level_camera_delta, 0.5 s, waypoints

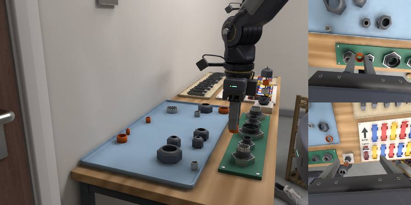R 373 108 1158, -1 100 0, 41 0 91, 110. L 198 251 671, 0 100 1, 41 -1 91, 22. Base. Camera 1164, 0 28 96, 100 1 0

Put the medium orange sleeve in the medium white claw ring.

R500500500500500500500 L505507456499500500494 B500500500
